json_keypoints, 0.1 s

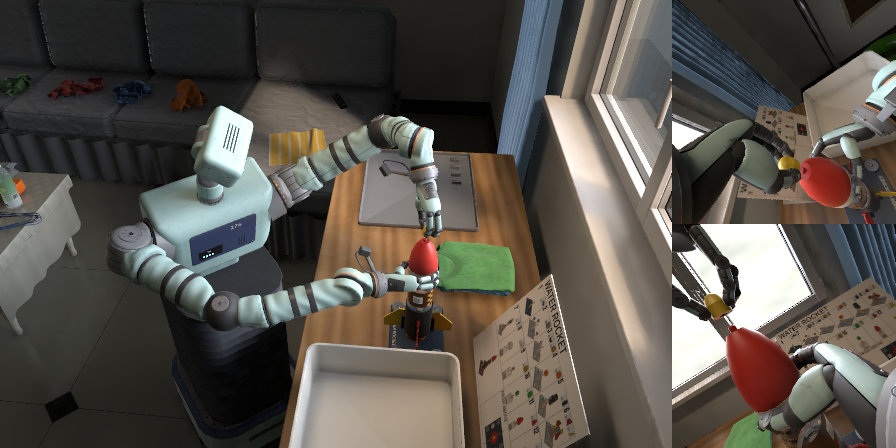R 537 354 260, -36 91 -21, 93 36 0, 63, tips 10 3 104, 17 78 105, 4 79 105. L 535 358 380, 1 0 -100, -98 20 -1, 14, tips 12 -26 104, 18 -52 105, 3 -53 104. Base. Camera 1295 -353 1242, -66 40 -63, 54 84 -2
{"right": {"points": [579.3, 244.6, 285.0, 497.8, 338.7, 260.0, 575.3, 369.0, 260.1], "thumb": [9.5, 3.0, 104.3], "index": [17.4, 78.4, 105.2], "middle": [4.4, 79.3, 105.2]}, "left": {"points": [533.3, 357.4, 500.0, 518.5, 361.1, 379.8, 551.6, 354.3, 380.2], "thumb": [12.2, -26.2, 103.8], "index": [17.7, -51.8, 104.7], "middle": [3.2, -53.3, 104.4]}, "base": [0.0, 0.0, 0.000]}

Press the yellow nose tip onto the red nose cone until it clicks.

{"right": {"points": [578.9, 244.7, 285.0, 504.5, 341.6, 259.8, 568.0, 366.5, 260.0], "thumb": [10.6, 30.2, 101.4], "index": [16.9, 60.2, 105.2], "middle": [3.3, 70.3, 105.1]}, "left": {"points": [524.7, 356.6, 496.9, 521.7, 358.8, 376.6, 541.4, 354.7, 377.7], "thumb": [13.0, -40.8, 99.2], "index": [17.0, -42.4, 101.6], "middle": [3.9, -46.7, 101.7]}}
